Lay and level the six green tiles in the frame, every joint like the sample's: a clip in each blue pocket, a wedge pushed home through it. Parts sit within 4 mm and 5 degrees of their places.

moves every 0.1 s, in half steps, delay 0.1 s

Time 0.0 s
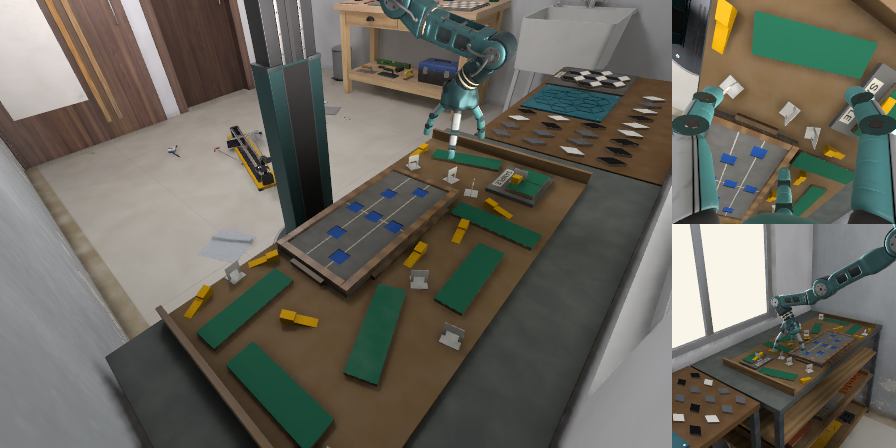C541 R574611465500600500567500426148t500416653i573542653m427542653e539528491

hold
R507498493498508496500t500506500i495497500m505497500
R520496482493520491500t500512500i490494500m510494500
R518498480493536489500t500511500i490494500m510494500
R505506489497550492500t500509500i491495500m509495500
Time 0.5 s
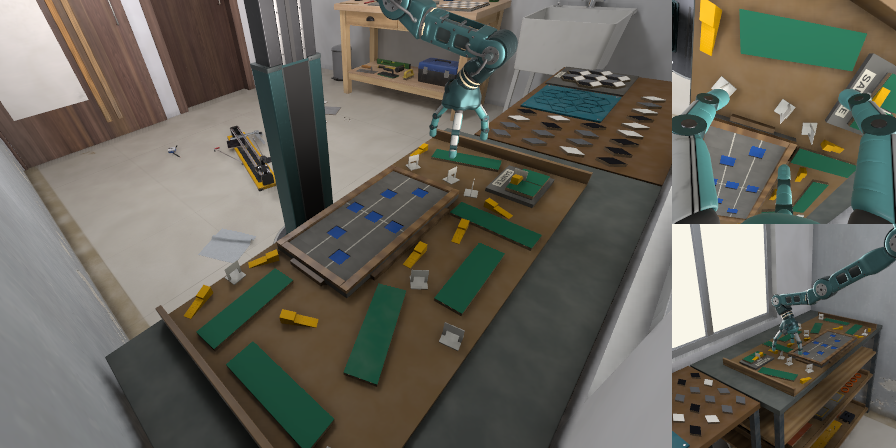C541 R577610463504600497560495420134t500425653i565538653m435538653e538529491

R484516503504562500500t500506500i491495500m509495500
R471522515509568507500t500505500i491495500m509495500
R462522522509570507500t500505500i491495500m509495500
R458520526506570503500t500507500i491495500m509495500
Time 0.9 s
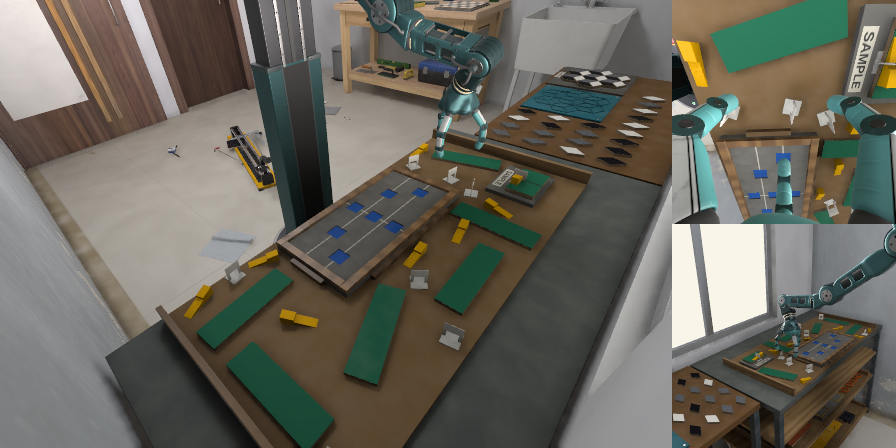C541 R573614464501600498520498402111t500433653i554531653m446531653e532535491

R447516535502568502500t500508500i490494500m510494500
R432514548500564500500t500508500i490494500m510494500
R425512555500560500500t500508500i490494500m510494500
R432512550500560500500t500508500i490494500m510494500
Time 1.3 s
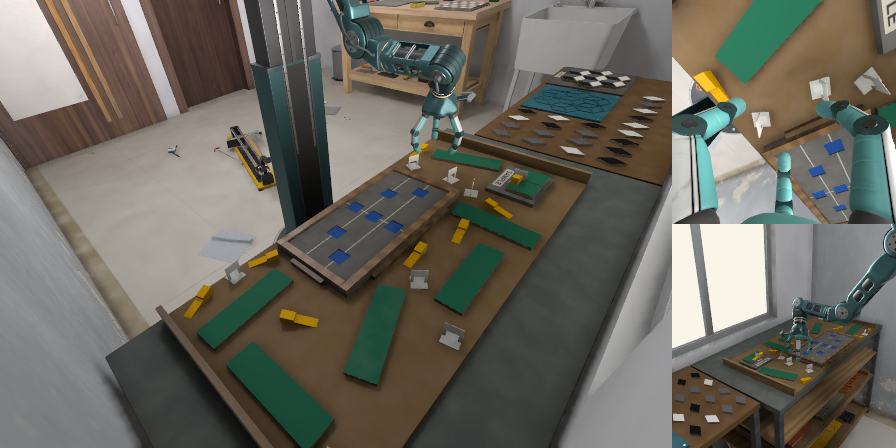C541 R561617472500600500473500404087t500443653i543525653m457525653e516552502

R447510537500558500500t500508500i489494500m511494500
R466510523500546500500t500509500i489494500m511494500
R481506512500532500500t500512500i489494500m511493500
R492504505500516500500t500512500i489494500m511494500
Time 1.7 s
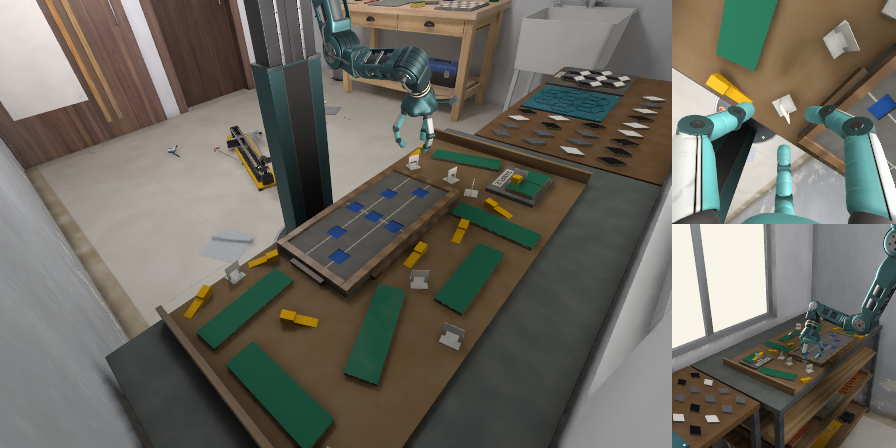C541 R552619479500600500440500420061t500454653i530518653m470518653e501562516

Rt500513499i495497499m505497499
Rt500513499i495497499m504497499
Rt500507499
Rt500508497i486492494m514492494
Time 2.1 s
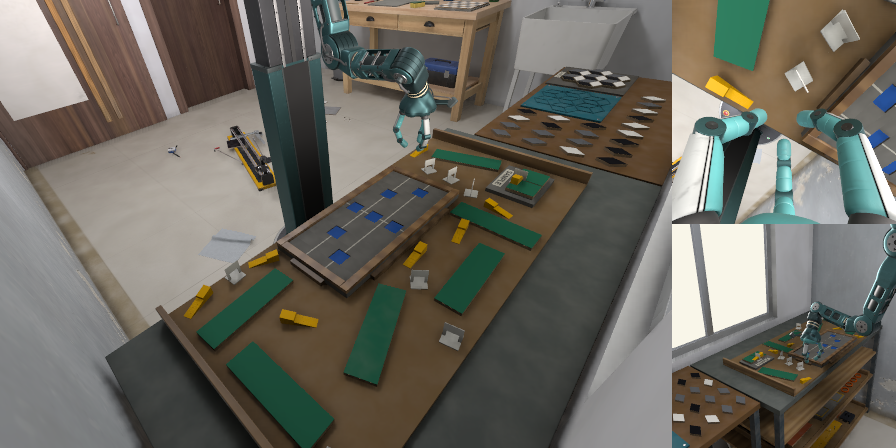C541 R551619479500600500437500423038t500470652i522513652m478513652e499562518

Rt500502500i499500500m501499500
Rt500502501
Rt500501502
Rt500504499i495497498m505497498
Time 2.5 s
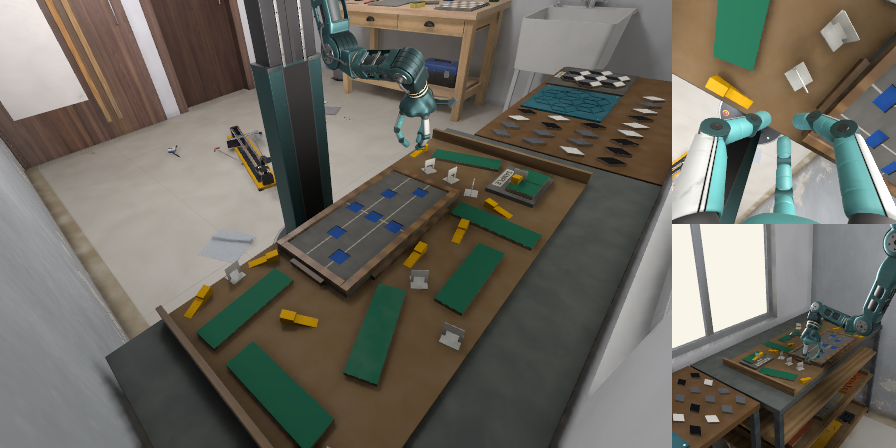C541 R551619479500600500437500422030t500474652i519511652m481511652e499562518

Rt500514494i482489490m518489490
R506500495t500501500i502501501m498501501
R526500481500498500500
R545498470500496500500
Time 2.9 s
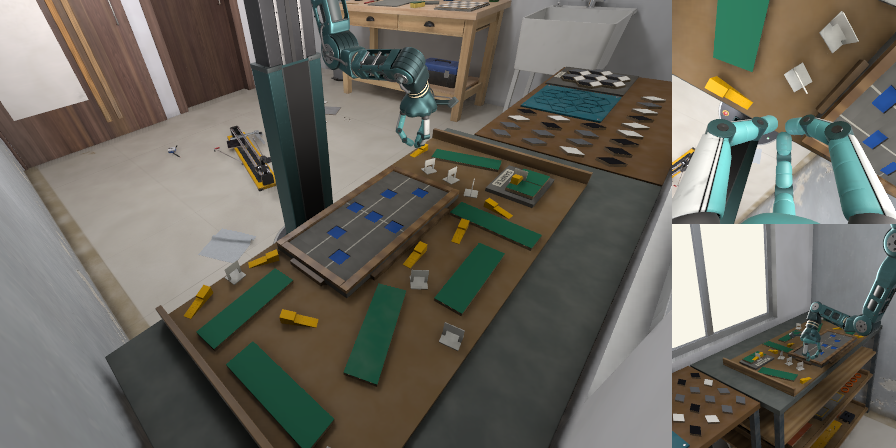C541 R552619479500600500437500422016t500480650i513507649m487507649e500562517

R553498465500496500500t500497501
R545498470500496500500
R527498483
hold
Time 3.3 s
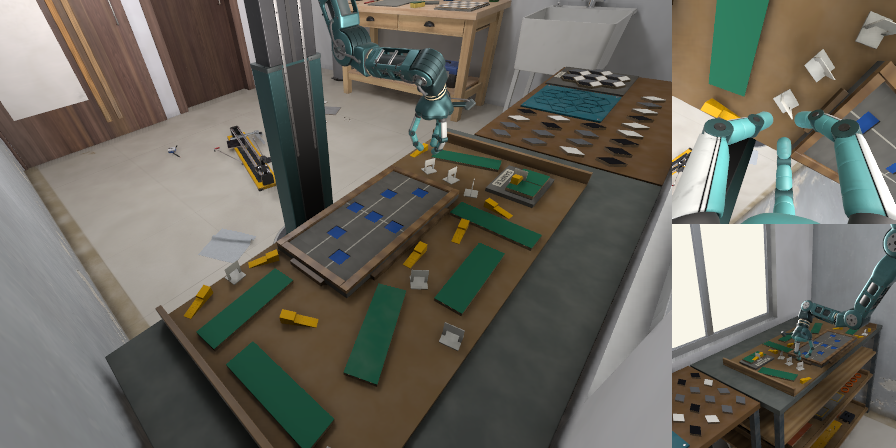C541 R562619472500600500439500421031t500476652i521512652m479512652e508558509

hold
hold
hold
hold
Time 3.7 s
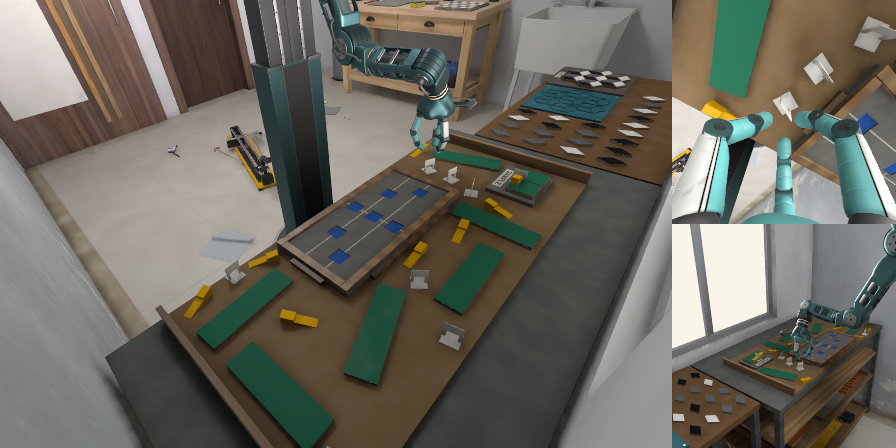C541 R562619472500600500439500421031t500476652i521512652m479512652e509557509

hold
hold
hold
R500514500t500503500i497498500m503498500
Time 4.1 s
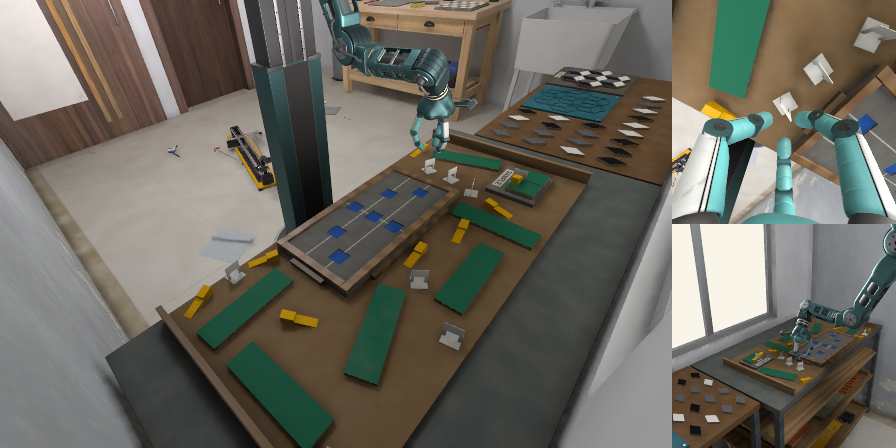C541 R562619472500600500439500421031t500476652i521512652m479512652e508557509

R502528498t500504500i496498500m504498500
R504538498t500504500i496497500m504497500
R502538498t500504500i496497500m504497500
R500536500t500504500i496497500m504497500
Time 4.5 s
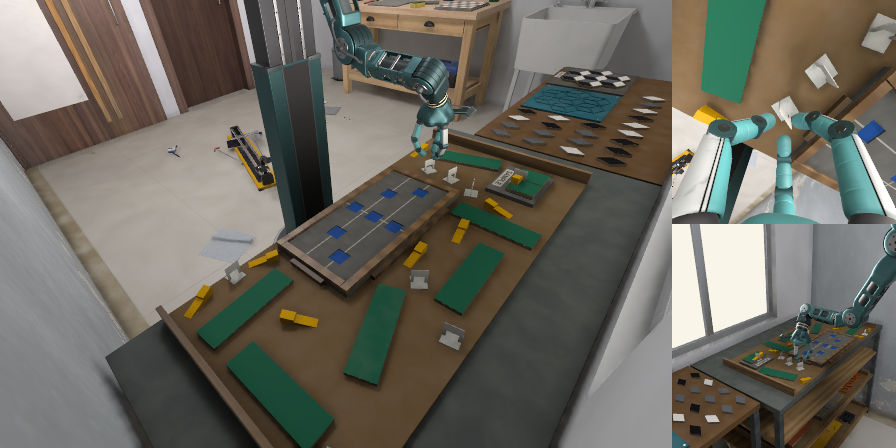C541 R562625472500600500439500421023t500480652i517510653m483510653e509557508

R500530500t500504500i496497500m505497500
R500518500t500504500i495497500m505497500
Rt500504501i495497500m505497500
Rt500504501i495497500m505497500
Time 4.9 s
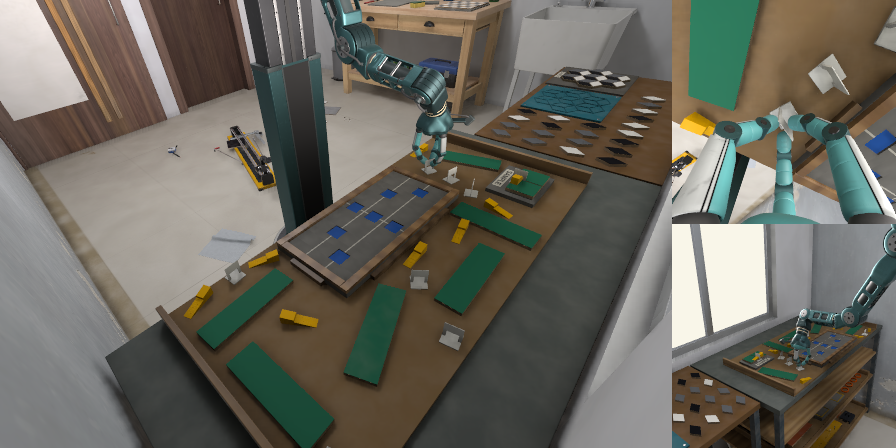C541 R562630472500600500439500421012t500485652i512507653m488507653e510556507

Rt500505500i495497500m505497500
Rt500506500i499499500m505497500
Rt500506499m501500499
Rt500507499
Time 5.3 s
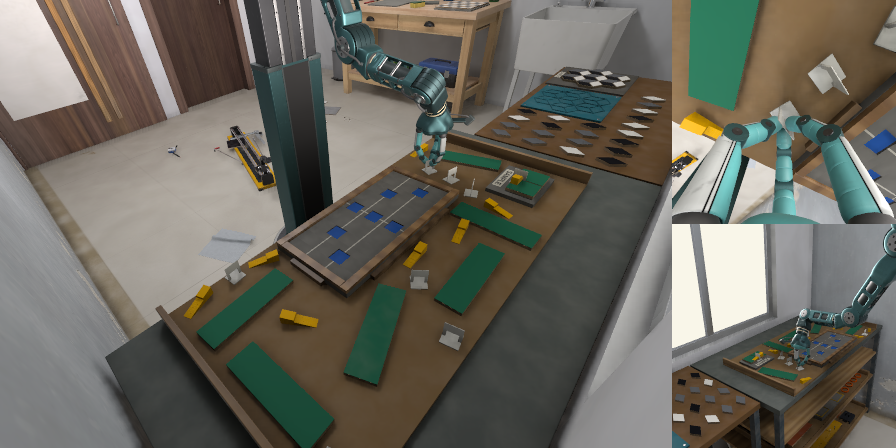C541 R562630472500600500439500421004t500489653i509505654m492505654e510556507

Rt500503498i493496497m506496497
Rt500506496i488493494m511494495
Rt500508494i485491491m514492492
R500496500t500508495i487492492
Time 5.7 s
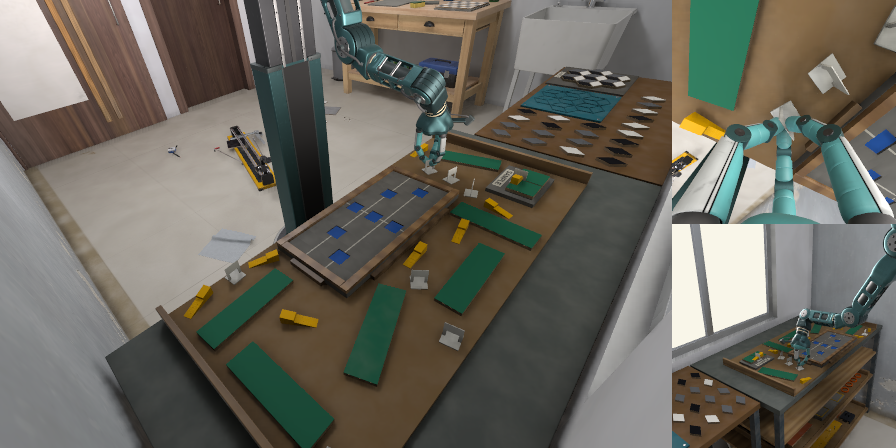C541 R562630472500600500439500421001t500492652i509505653m494504653e510556507

R500474500500508500500t500507496i488493493m511494493
R496446496498516500500t500506497i489494494m510494494
R478424482496528498500m509495495
R455420466496540498500t500505497
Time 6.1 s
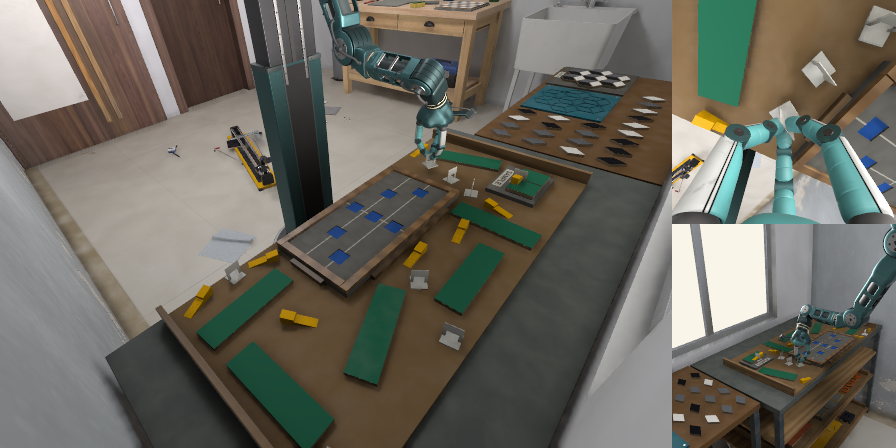C541 R562623471500600499434499425000t500492652i509505653m494504653e508558509

R426444443496548498500i490494494
R407476424494550499500
R396498415494550499500i490494495
R394502415494550499500
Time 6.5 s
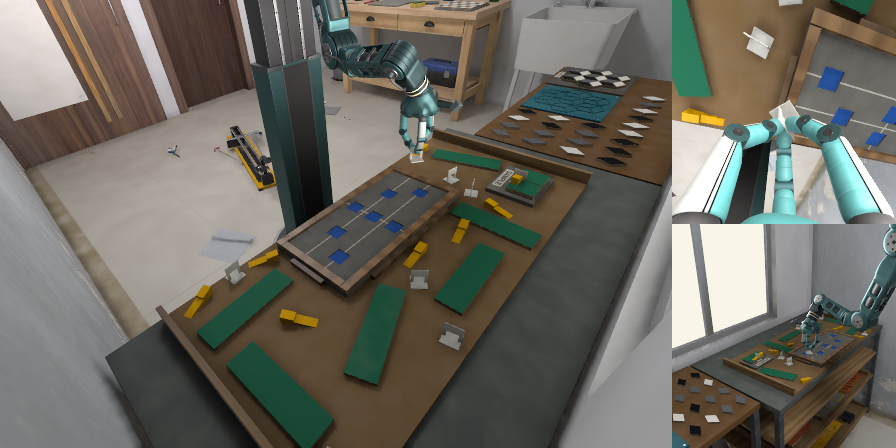C541 R546613459501600495413498451001t500492652i509505653m494504653e500560511

R394502415494550499500
R394500415494550499500t500505498
R394498415492550497500
R396502417492550497500m508495496
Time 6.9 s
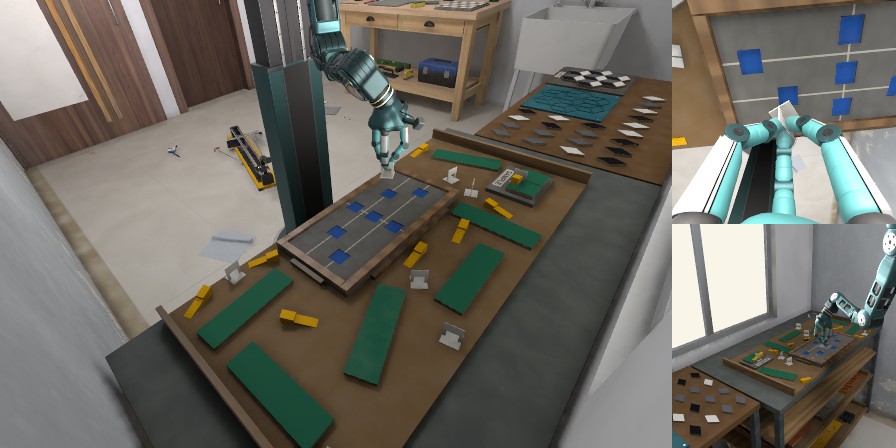C541 R524613441501600491401499485001t500492652i509505654m494504653e492561508

R407518426494548497500m508495495
R424536437494544497500
R454550462496532496500
R480550484496520498500
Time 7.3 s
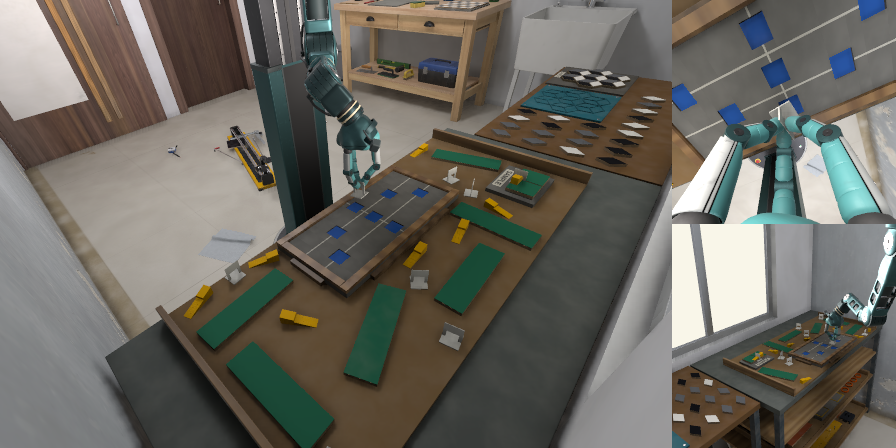C541 R506618427500599487402503518001t500492652i509505654m494504653e487559504

R498534498
R502514502498504500500
hold
hold
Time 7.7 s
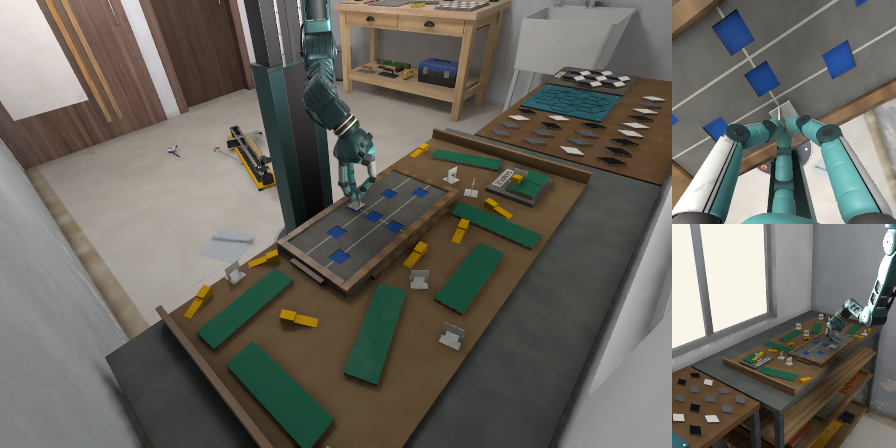C541 R505624426500599486403503524001t500492652i509505654m494504653e486559503

hold
R500500500
hold
hold
R500502502494502505500
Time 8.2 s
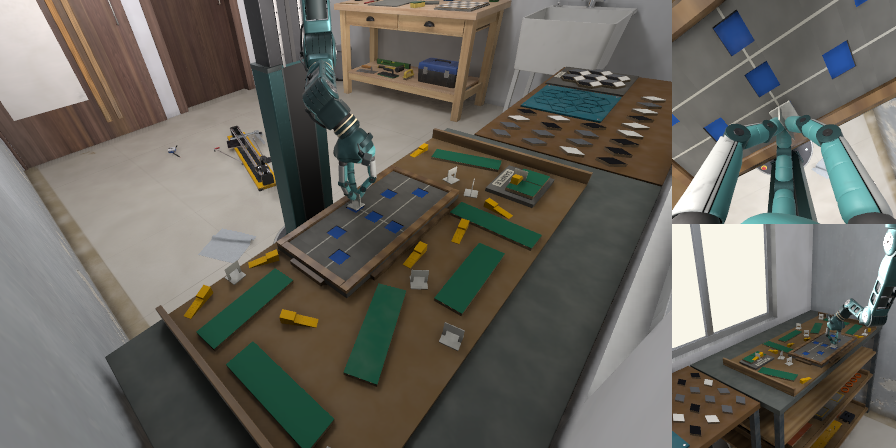C541 R505624426500599486403504524001t500492652i509505654m494504653e486559504

R500504504489504511500
R503506506491504509500
R502504504
R501506506
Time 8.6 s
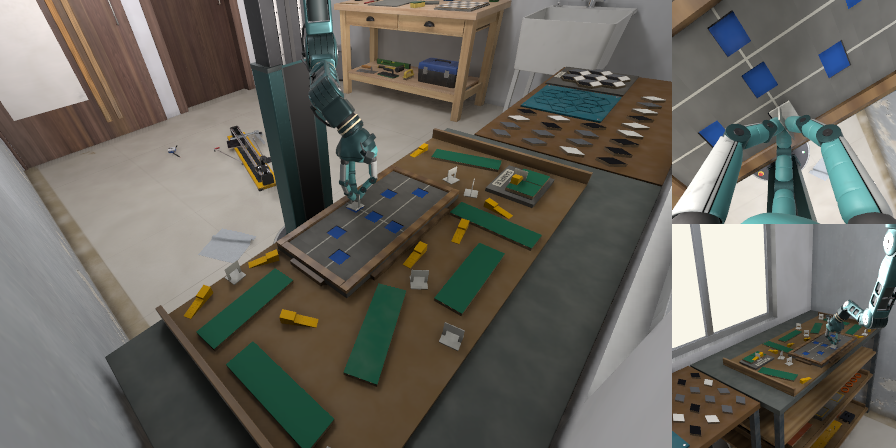C541 R505625426495598481404500526001t500492652i509505654m494504653e487561507

R499506506
R499504506
R501502506502500500500
R500502502508500501500
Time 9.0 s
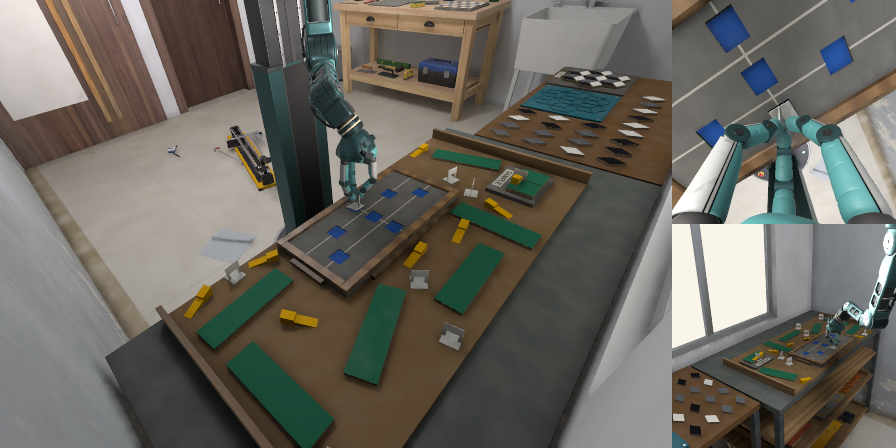C541 R505625427495598481404500526001t500492652i509505654m494504653e487561509

R500504496516500501500i491495495m507496496
R501508492520500500500m508495495
R501506490520500500500t500503498i493496496m506497497
R499504494i492495496
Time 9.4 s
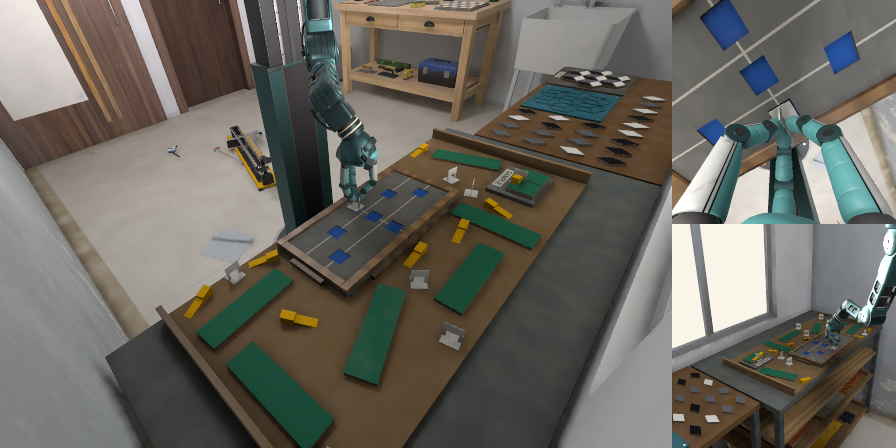C541 R505626427495599491404497526001t500492652i509505654m494503653e487559503

R500502498506500499500t500504498i491495495m507496496
Ri492495496m506496497
R500502500500500500500i491495495m507496496
R500502500
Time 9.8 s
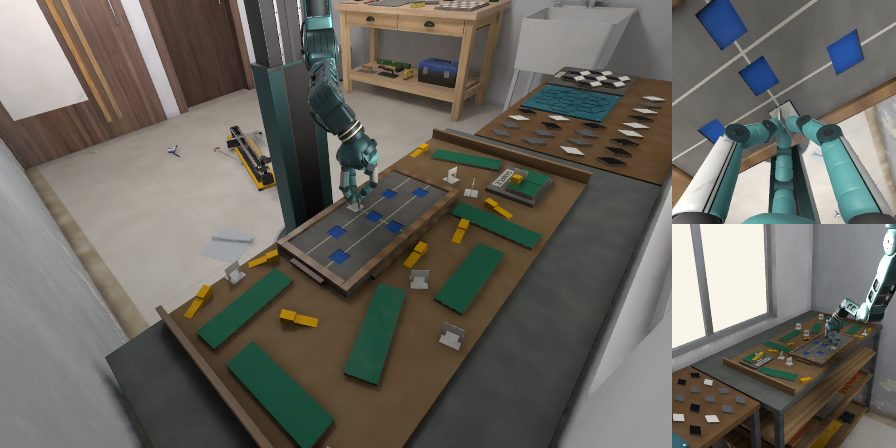C541 R505626426495600495404496526001t500492652i509505654m494504653e487557498

Rt500500499i496498497m502499498
Rt500491500i505503498m492504499
Rt500485500i511506499m486508500
Rt500485501i512507500m485509501
Rt500492501i509505501m490506501
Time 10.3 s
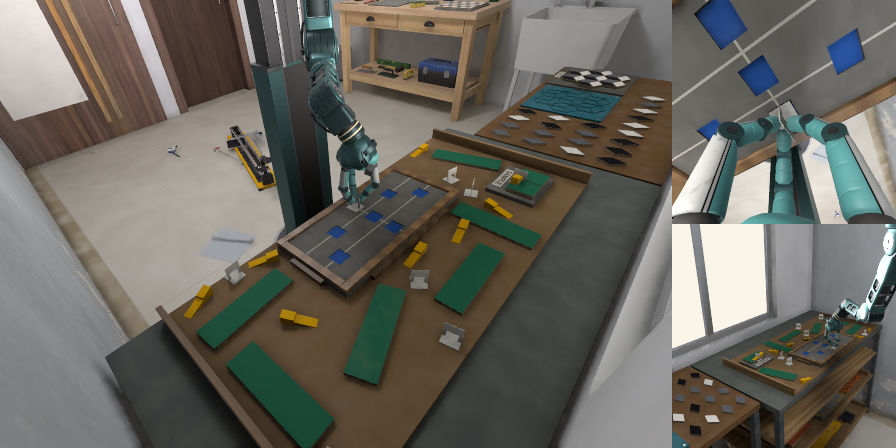C541 R505627426495600495404496526013t500484652i513508652m488507652e487557498

Ri504502500
Rm499501500
hold
R500498500
R500496500
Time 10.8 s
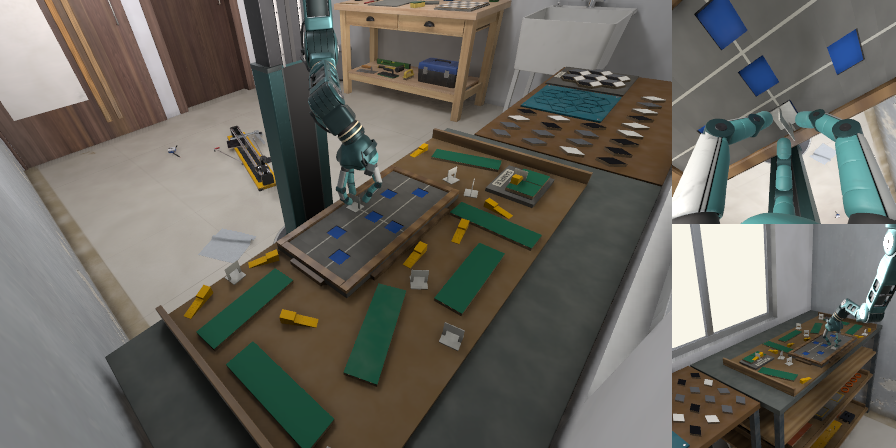C541 R505627426495600495404496526033t500475653i521512652m479512653e487557498

R500490500
R500484500
R500478500
R504472502
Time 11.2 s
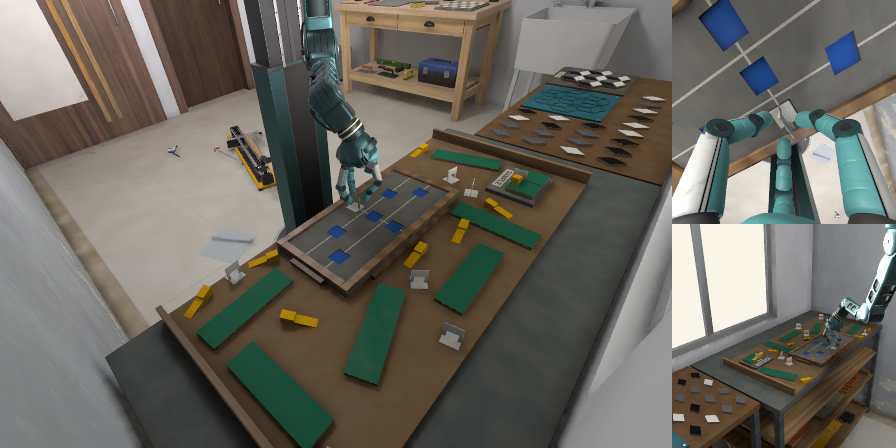C541 R505625426495600495404496526033t500475653i521512652m479512653e487557499

R520468504500502500500
R545468508
R580470515502504498500
R608470518504506498500
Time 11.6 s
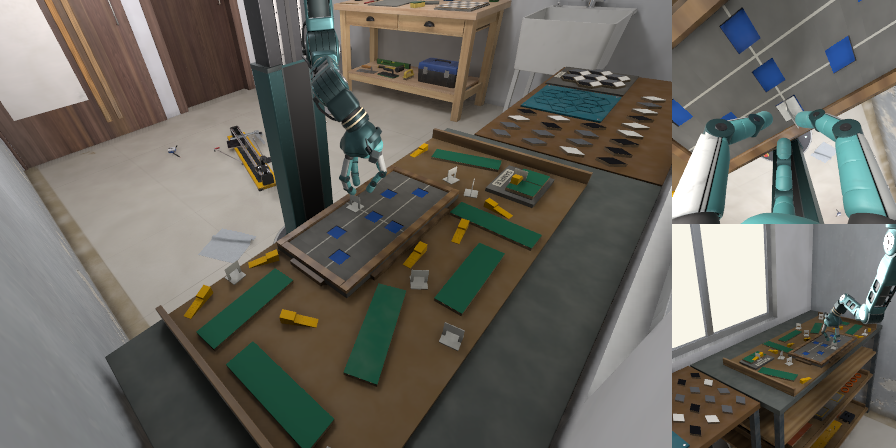C541 R509618427495600495404496527033t500475653i521512652m479512653e489557500

R628468520504508498500
R634466520502510496500
R635468524502508496500
R635466522502508496500
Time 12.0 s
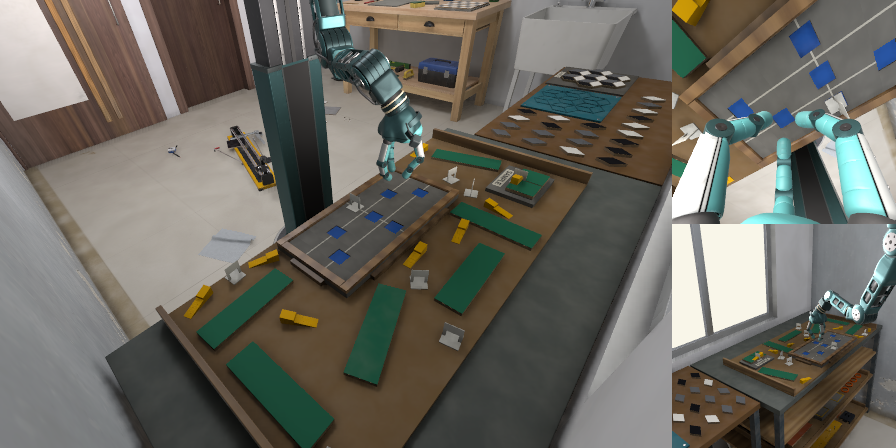C541 R534612431496600497405497532033t500475653i521512652m479512653e497557500

R635466522502508496500
R633468522502508496500
R629470522502508496500
R618472519502508498500
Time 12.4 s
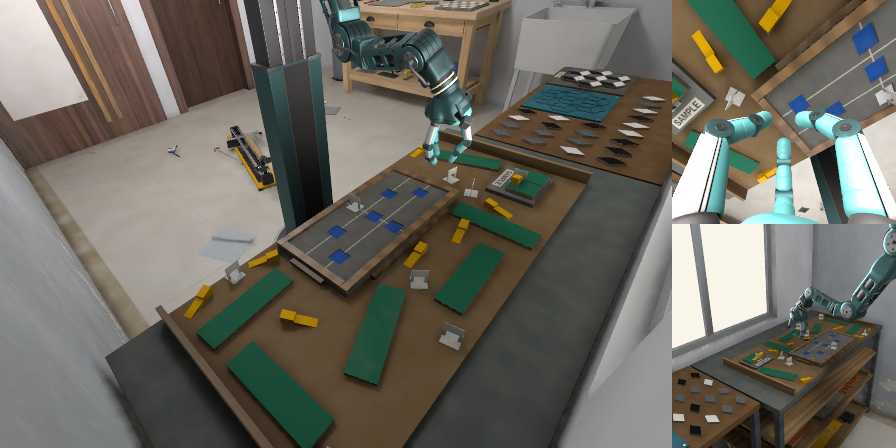C541 R561605436498600499407499537033t500475653i521512652m479512653e510552498

R594476515502506498500
R567482512
R535490507500502498500
hold
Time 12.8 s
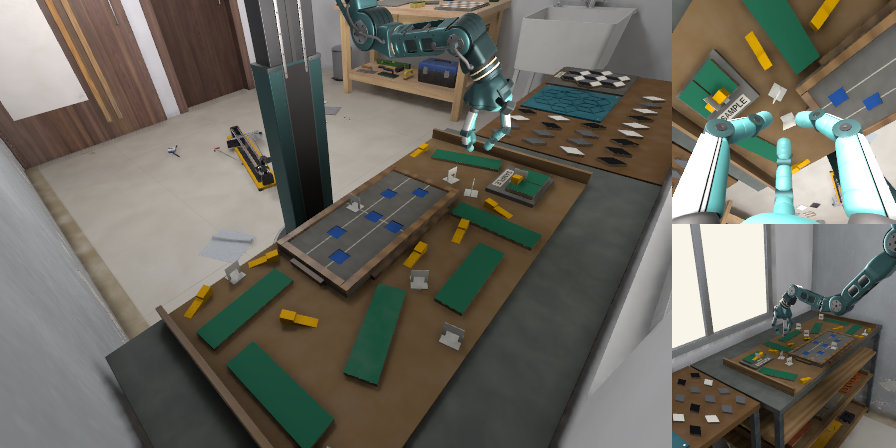C541 R582601439499600500409499541033t500475653i521512652m479512653e522545495

hold
hold
hold
hold
